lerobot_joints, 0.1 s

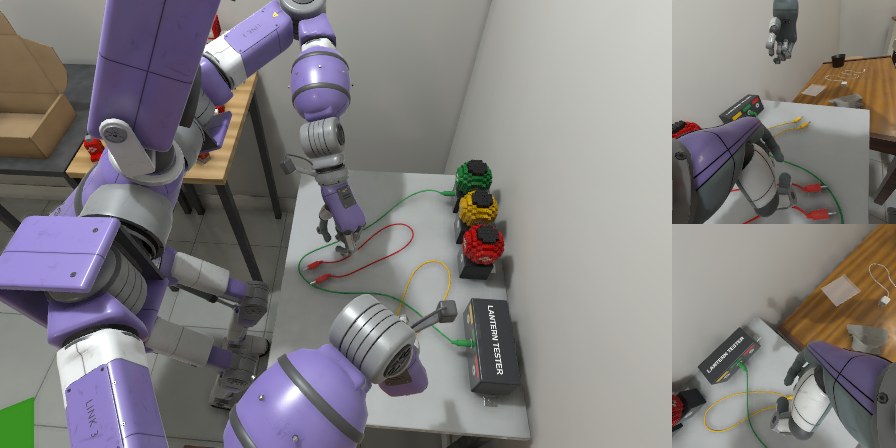R joints 125 64 -79 113 -88 85 -50, 508 -192 202, 9 73 -68, 30 -67 -68, 9, tips 18 29 106, 18 64 107, 7 43 74, -10 40 66. L joints 143 50 -123 137 -114 32 -120, 372 31 101, -22 -21 -95, -73 69 2, 9, tips 17 -30 106, 18 -64 108, 7 -43 74, -10 -41 66. Torso joints 342. Base. Camera 430 -422 823, -6 58 -81, 100 8 -2
{"right_j1.pos": 124.7, "right_j2.pos": 64.2, "right_j3.pos": -78.5, "right_j4.pos": 113.0, "right_j5.pos": -87.8, "right_j6.pos": 84.8, "right_j7.pos": -50.3, "right_grip.pos": 10, "right_thumb_x.pos": 17.7, "right_thumb_y.pos": 29.4, "right_thumb_z.pos": 106.1, "right_index_x.pos": 18.0, "right_index_y.pos": 64.4, "right_index_z.pos": 107.4, "right_middle_x.pos": 6.6, "right_middle_y.pos": 43.2, "right_middle_z.pos": 74.2, "right_ring_x.pos": -10.0, "right_ring_y.pos": 40.1, "right_ring_z.pos": 65.9, "left_j1.pos": 143.4, "left_j2.pos": 50.4, "left_j3.pos": -123.4, "left_j4.pos": 137.2, "left_j5.pos": -114.3, "left_j6.pos": 32.4, "left_j7.pos": -119.7, "left_grip.pos": 9, "left_thumb_x.pos": 17.2, "left_thumb_y.pos": -29.9, "left_thumb_z.pos": 106.2, "left_index_x.pos": 17.6, "left_index_y.pos": -64.2, "left_index_z.pos": 107.6, "left_middle_x.pos": 6.5, "left_middle_y.pos": -43.3, "left_middle_z.pos": 74.0, "left_ring_x.pos": -9.9, "left_ring_y.pos": -40.7, "left_ring_z.pos": 65.7, "t1.pos": 342.3, "forward.pos": 0.0, "left.pos": 0.0, "turn_left.pos": 0.0}

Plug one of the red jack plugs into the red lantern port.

{"right_j1.pos": 124.5, "right_j2.pos": 64.3, "right_j3.pos": -78.6, "right_j4.pos": 113.0, "right_j5.pos": -87.9, "right_j6.pos": 84.6, "right_j7.pos": -50.4, "right_grip.pos": 10, "right_thumb_x.pos": 17.8, "right_thumb_y.pos": 29.4, "right_thumb_z.pos": 106.1, "right_index_x.pos": 18.0, "right_index_y.pos": 64.3, "right_index_z.pos": 107.3, "right_middle_x.pos": 6.6, "right_middle_y.pos": 43.2, "right_middle_z.pos": 74.3, "right_ring_x.pos": -10.0, "right_ring_y.pos": 40.1, "right_ring_z.pos": 66.0, "left_j1.pos": 140.6, "left_j2.pos": 45.4, "left_j3.pos": -124.5, "left_j4.pos": 134.6, "left_j5.pos": -108.9, "left_j6.pos": 26.7, "left_j7.pos": -133.8, "left_grip.pos": 9, "left_thumb_x.pos": 17.2, "left_thumb_y.pos": -29.1, "left_thumb_z.pos": 106.7, "left_index_x.pos": 17.4, "left_index_y.pos": -63.4, "left_index_z.pos": 107.8, "left_middle_x.pos": 6.5, "left_middle_y.pos": -43.4, "left_middle_z.pos": 74.2, "left_ring_x.pos": -9.9, "left_ring_y.pos": -40.7, "left_ring_z.pos": 65.8, "t1.pos": 343.4, "forward.pos": -0.1, "left.pos": 0.0, "turn_left.pos": 0.0}
